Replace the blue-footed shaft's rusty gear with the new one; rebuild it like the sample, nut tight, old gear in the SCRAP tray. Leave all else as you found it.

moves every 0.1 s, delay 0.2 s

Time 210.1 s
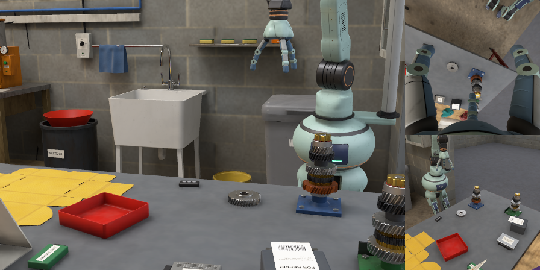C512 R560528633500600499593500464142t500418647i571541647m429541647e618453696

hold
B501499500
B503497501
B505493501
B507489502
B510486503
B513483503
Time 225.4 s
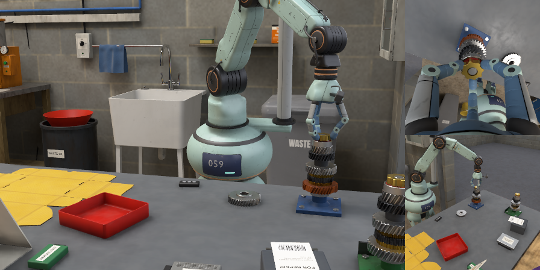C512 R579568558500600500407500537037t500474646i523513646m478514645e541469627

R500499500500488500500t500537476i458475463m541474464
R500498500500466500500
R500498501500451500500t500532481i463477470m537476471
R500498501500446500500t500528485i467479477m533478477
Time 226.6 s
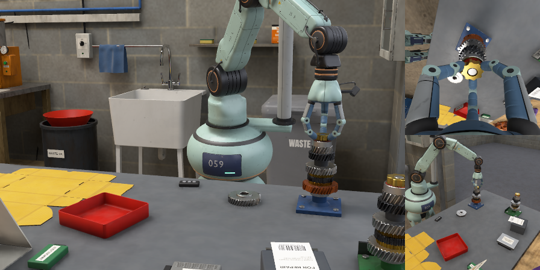C512 R579568558500600500481500402033t500476645i520514645m479513645e541469627

R500498501500445500500
R500498501501445500500
R500498500501445500500
R500498500500445500500
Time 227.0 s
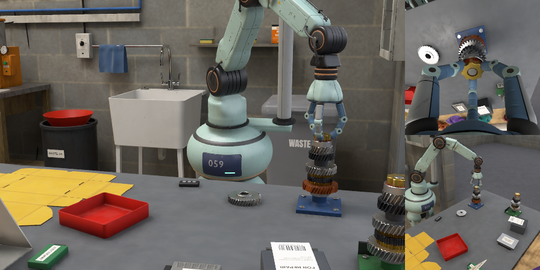C512 R579568558500600500559500419033t500476645i520514645m479513645e541469627

R499498501500446500500
R500498501500445500500i461472464m541473464
R500498500500445500500
R499498500500445500500
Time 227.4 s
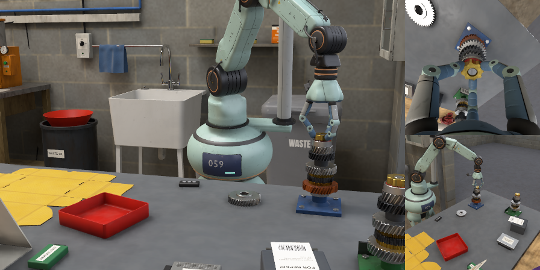C512 R579568558500600500599500488033t500476645i520513645m479513645e541469627

R499498500500445500500
R500498500500444500500
R500498500500444500500
R499498500500445500500
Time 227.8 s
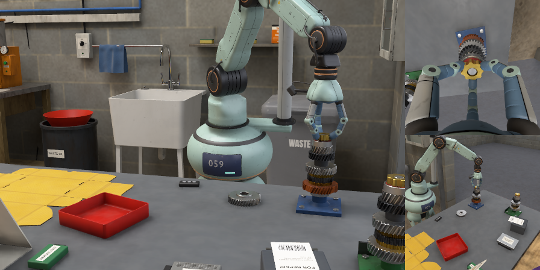C512 R579568558501600500577500564033t500476645i521513645m479513645e541469627

R499498500500445500500
R500498500500444500500
R500498500500457500500t500520490i477483486m524484486
R500498500500479500500t500501500i499500500m501500500
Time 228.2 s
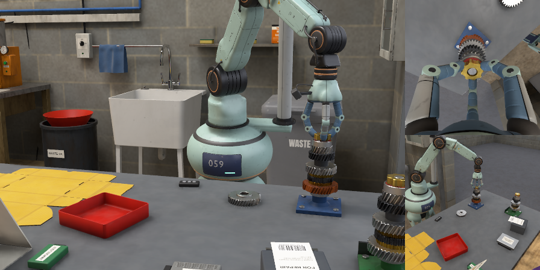C512 R579568558501600500505500600033t500476645i521513645m479513645e541469627

R500498500500494500500t500498500i502501500m498501500
R500499500t500496500i503502500m497502500
Rt500493500i506503500m495503500
Rt500492500i508503500m493503500
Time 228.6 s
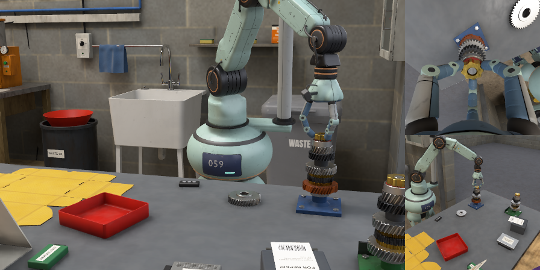C512 R579567558500600500476500597037t500473646i522514646m477514646e541469627

Rt500495501i506502501m495503501
hold
R500500500500513500500
R500500500500536501500
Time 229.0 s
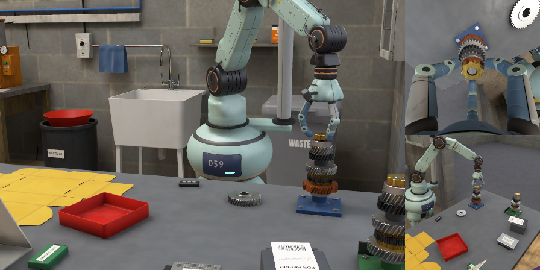C512 R579567558500600500476500597052t500465646i530517646m471517646e541469627

R500500500500553501500
R500500500500559500500
R500500500499560500500t500499500
R500500500500559500500
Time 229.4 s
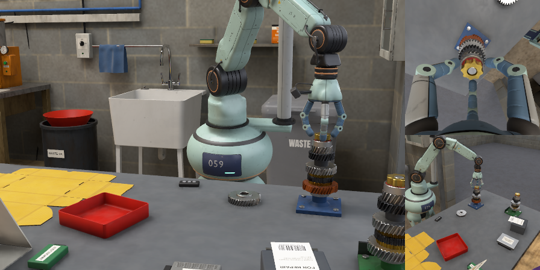C512 R579567558500600500532500595053t500466646i530518647m470518647e541469627

R500500500500559500500
R500500500500559500500
R500500500500560500500
R500500500500559500500
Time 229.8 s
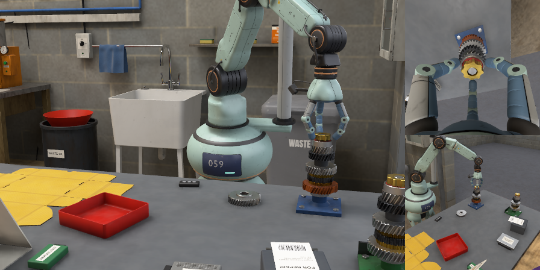C512 R579567558500600500594500535054t500465646i530518647m470518647e541469627

R500500500500559500500
R500500500500560500500
R500500500500560500500
R500500500500560500500
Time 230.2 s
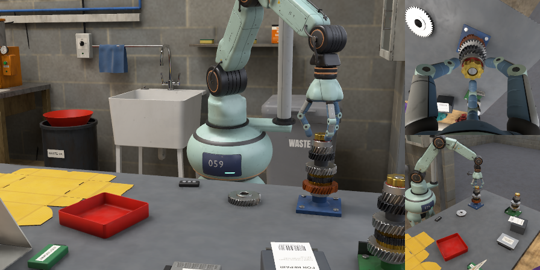C512 R579567558500600500586500449054t500465646i530518647m470518647e541469627

R500500500500559500500
R500500500500559500500
R500500500500559500500
R500500500500559500500
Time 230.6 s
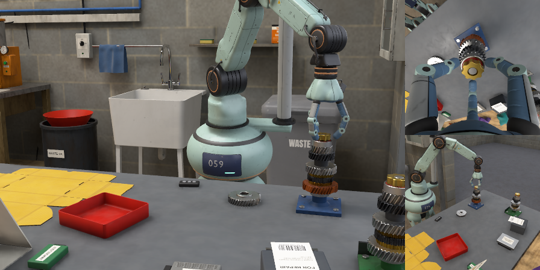C512 R579567558500600500515500401054t500465646i530518647m470518647e541469627

R500500500500560500500
R500500500500560500500
R500500500500559500500
R500500500500559500500
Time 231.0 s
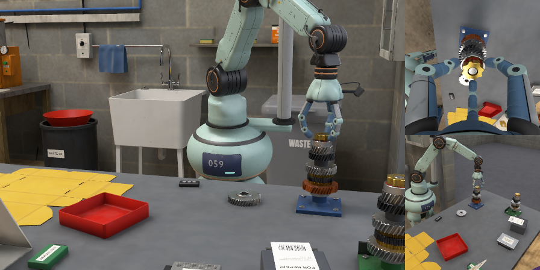C512 R579567558500600500433500426054t500465646i530518647m470518647e541469627

R500500500500560500500t500511500i490494500m510494500
R500500500500560501500
R500500500500546501500t500508500i493496500m506496500
R500500500499523500500t500509497i488493495m512493495
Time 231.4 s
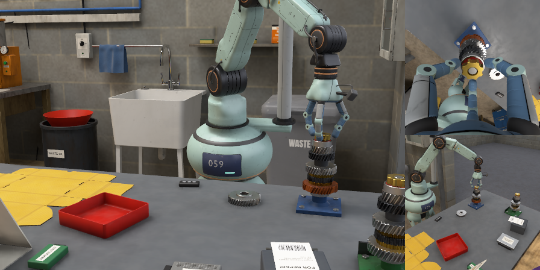C512 R579567558500600500400500506045t500469647i527515647m474516647e541469627

Rt500522489i470485482m527483483
Rt500525486i466483477m531481478
Rt500522489i470486482m527483483
R500499501500487500500t500526486i465483476m533480476
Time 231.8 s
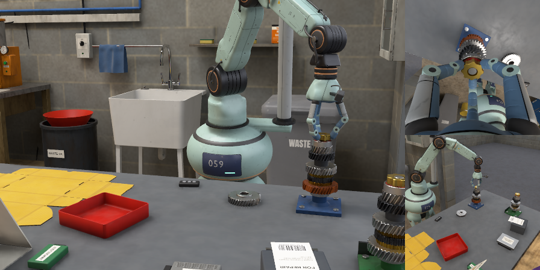C512 R579568558500600500407500536034t500475646i523511646m479513646e541469627

R500498501500466500500t500523488i468486480m530482480
R500498501500451500500t500527485i464483475m534480475
R499499501500445500500t500530482i461481470m537478470
R499498501500444500500t500533479i458479464m541476464
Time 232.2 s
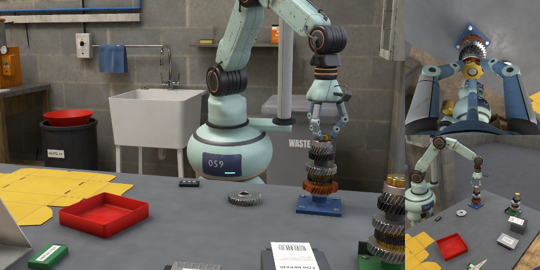C512 R579568558500600500400500505034t500475645i522511646m479513646e541469627

R499498501500444500500
R499498501500444500500t500533479i457479464m541475464
R499498500501445500500t500533479i457479463m541475463
R499498500501445500500
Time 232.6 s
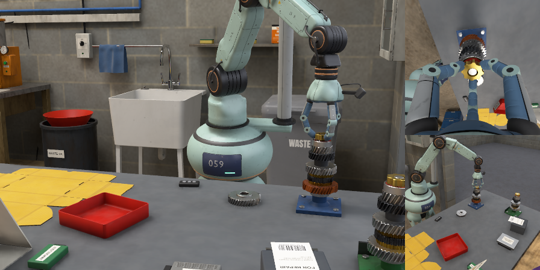C512 R579568558500600500422500438033t500476645i522511645m479513645e541469627

R499498500500445500500
R499498500500445499500t500534478i456479463m542474462
R499498500500445499500
R499498500500445500500
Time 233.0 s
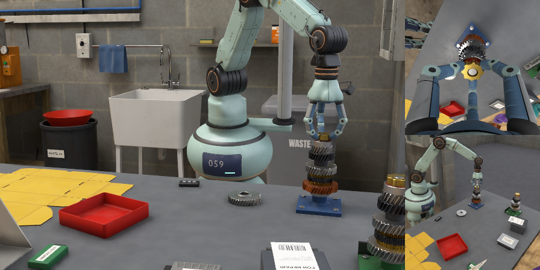C512 R579568558500600500502500400033t500476645i522511645m479513645e541469627

R499498500500445500500
R499498499501445500500
R500498499501445500500
R500498499500445500500
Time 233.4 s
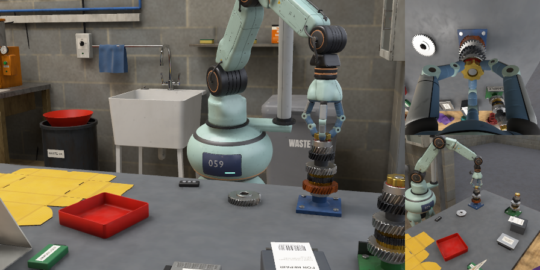C512 R579568558500600500575500434033t500476645i521512645m478513645e541469627

R500498499500445500500
R500498499500445500500
R500498499500445500500
R501498500500445500500
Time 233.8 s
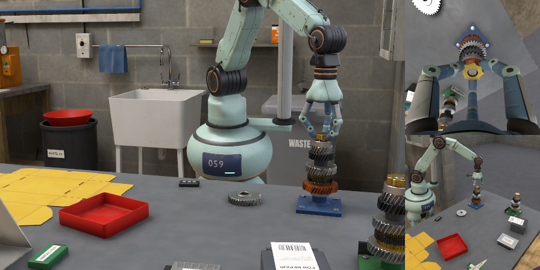C512 R579568558500600500600500509033t500476645i521512645m478513645e541469627

R501498500500445500500i456480463
R501498500500446500500
R501498500500446500500
R501498500500445500500
